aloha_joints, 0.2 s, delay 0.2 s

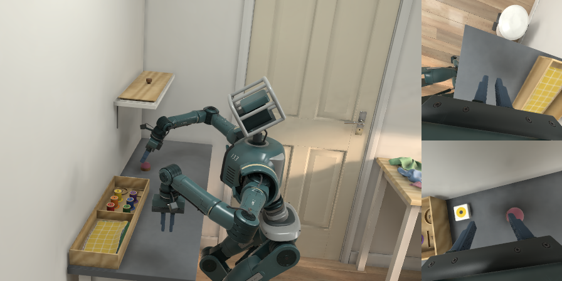R joints 105 61 -101 106 -103 73 52, 531 -303 878, 44 -3 -90, -8 -100 0, 71. L joints 103 78 -85 115 -80 105 -51, 369 366 914, 0 1 -100, 100 1 0, 17. Torso joints 247. Base. Camera 314 1636 1752, -5 -93 -36, -100 2 9
[1.793, 1.369, -1.479, 2.014, -1.401, 1.830, -0.897, 0.15, 1.837, 1.073, -1.767, 1.859, -1.795, 1.272, 0.906, 0.65, 0.247, 0.000, 0.000, 0.000]

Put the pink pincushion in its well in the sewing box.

[1.791, 1.369, -1.480, 2.015, -1.403, 1.828, -0.896, 0.15, 1.843, 1.166, -1.805, 1.803, -1.761, 1.230, 0.755, 0.65, 0.248, 0.000, 0.000, 0.000]
